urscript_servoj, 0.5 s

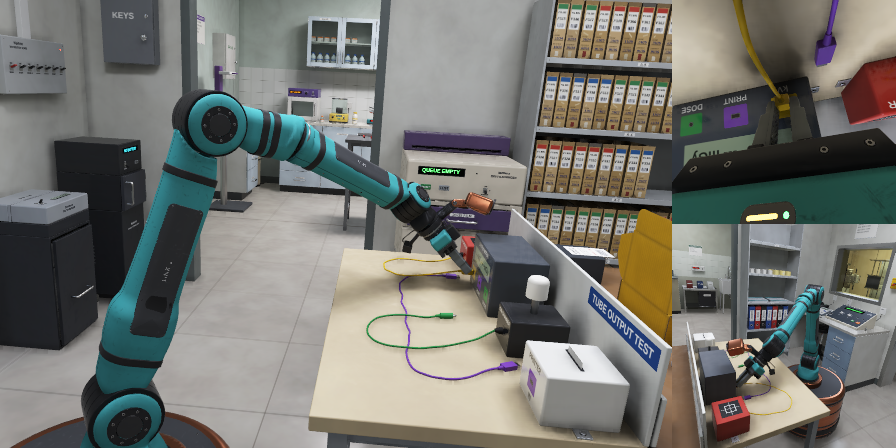R joints -35 13 102 -46 35 67, 790 397 52, 70 -2 -71, 2 100 -1, 16. Camera 512 -887 484, -5 97 -26, 100 6 5
servoj([-0.6097, 0.2348, 1.7785, -0.8023, 0.6168, 1.1735])
rq_move(218)

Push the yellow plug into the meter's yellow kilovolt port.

servoj([-0.6115, 0.2318, 1.7876, -0.8381, 0.6032, 1.2057])
rq_move(255)
